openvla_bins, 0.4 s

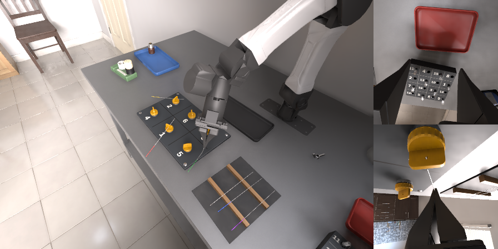R 56 61 548, -22 96 19, 96 24 -13, 0. L 435 174 318, -3 64 76, 59 63 -51, 75. Camera 496, -1 -66 -75

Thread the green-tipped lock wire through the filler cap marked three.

129 128 129 128 128 127 0 128 128 128 128 128 128 255
